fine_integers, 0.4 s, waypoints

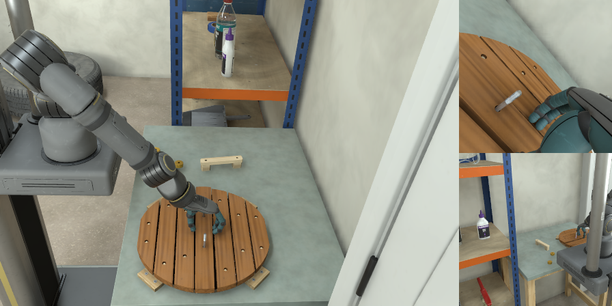R 411 -191 40, 1 -2 -100, 100 0 1, 41, tips 13 13 104, 18 66 105, 3 66 105. Base. Camera 379 -878 759, 9 81 -58, 100 -6 7
41112,-19086,4032,22051,22125,-116,4063,1269,1269,10437,1782,6574,10519,344,6611,10549,0,0,0

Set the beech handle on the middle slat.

41180,-15672,5935,23831,20323,44,5656,1269,469,10437,1782,7374,10519,344,7411,10549,-1,-7,-1
